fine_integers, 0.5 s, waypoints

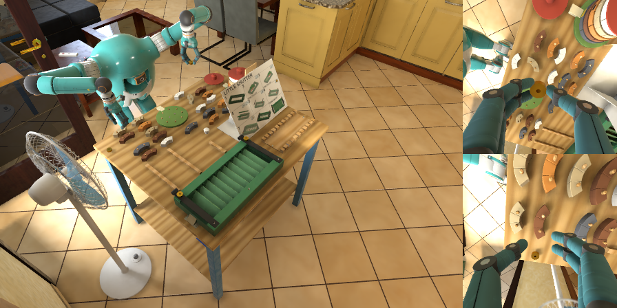R 444 -272 119, 1 1 -100, 94 35 1, 37, tips 0 -28 146, 12 26 147, -12 27 146. L 430 217 272, -1 0 -100, 88 47 -1, 17, tips 0 17 145, 12 -17 146, -12 -18 146. Base. Camera 1658 -601 1122, -50 45 -74, 67 74 0
44357,-27182,11899,-17849,-25849,-234,3743,0,-2822,14558,1152,2611,14660,-1151,2651,14643,42982,21723,27233,-16148,-26798,33,1744,0,1721,14496,1152,-1658,14613,-1152,-1809,14622,0,0,0

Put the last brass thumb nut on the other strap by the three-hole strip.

45289,-31956,11367,-3942,-31279,-95,3741,0,-2892,14549,1152,2660,14655,-1151,2616,14638,42974,21722,27249,-16146,-26795,26,239,0,720,14101,1151,-946,14402,-1152,-995,14332,-10,9,-1
